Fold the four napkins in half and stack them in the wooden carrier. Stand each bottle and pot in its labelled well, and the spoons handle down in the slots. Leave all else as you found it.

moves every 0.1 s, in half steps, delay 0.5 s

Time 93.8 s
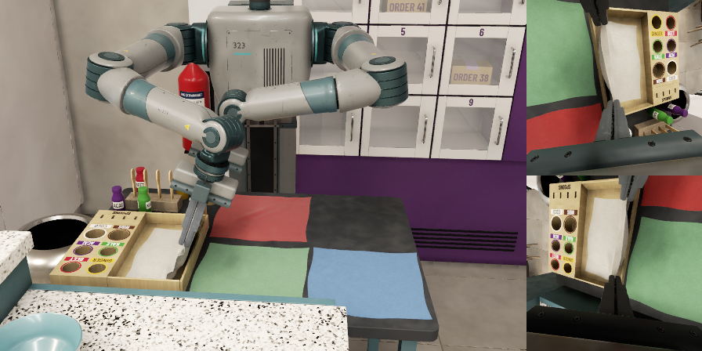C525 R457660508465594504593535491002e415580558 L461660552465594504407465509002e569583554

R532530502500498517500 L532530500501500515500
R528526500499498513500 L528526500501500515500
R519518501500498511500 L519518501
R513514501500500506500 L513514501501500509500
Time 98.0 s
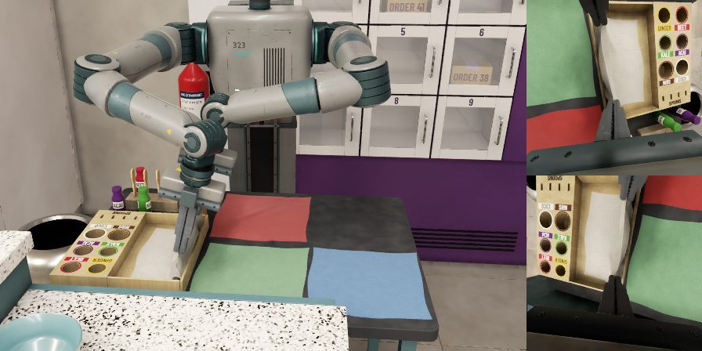C525 R453665509475597503596525491002e405582560 L457665552476597502403476509002e557582553

R466514506500500506500 L466516504500500506500
R466514506 L466514506
R466514504500500504500 L466514506500500504500
R466516504 L466514506
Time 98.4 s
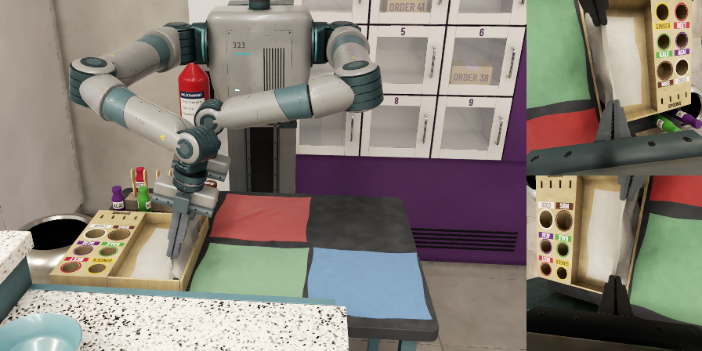C525 R448668509475597502596525490002e402584561 L452668553475597503404475509002e553585553

R466516504 L468516505
R467518507 L468518505
R469518507 L470518505499500497500
R472518506498500493500 L473520504498500493500
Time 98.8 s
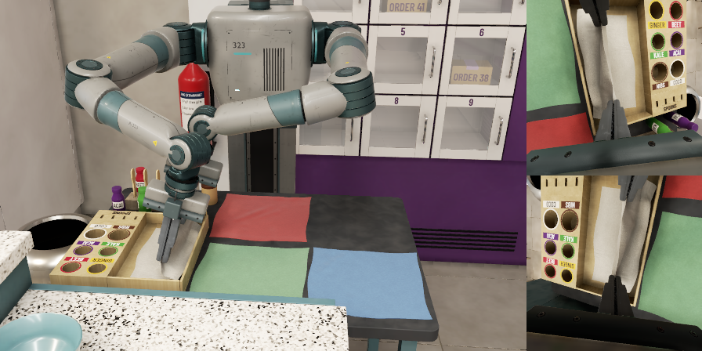C525 R442671510472596503595528491002e399585562 L446671553472596503405472509002e549588554

R477518504498500489500 L477520504498500489500
R481518504498500482500 L481518504498500484500
R488518504498500478500 L488518504497498480500
R495516502497500475500e459516523 L497516503497498475500
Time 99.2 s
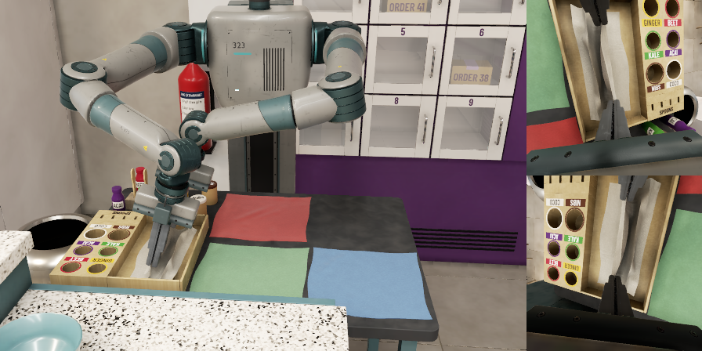C525 R436675510471596503595529491002e396587564 L440675554471596503405471509002e544591554

R501514503496500473500e459512523 L501514503496500473500
R504510501498500473500e463514522 L504510501496500473500
R506508502499500476500 L506508502497500475500
R506508502499500480500 L506504502498500482500
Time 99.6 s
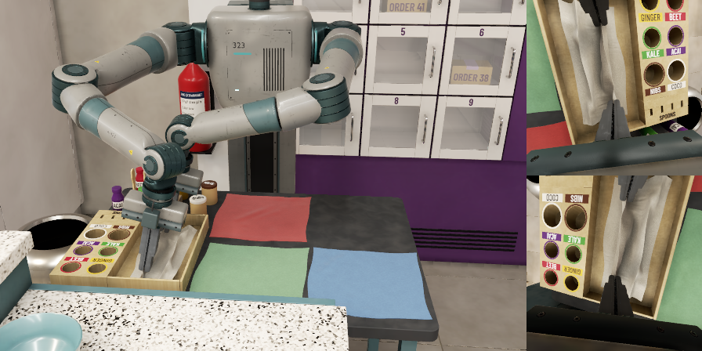C525 R432678511478597502597522490002e390589567 L436678554478597502403478509002e535593556

R503508503499500487500 L504504501499500487500
hold
R504498501
hold
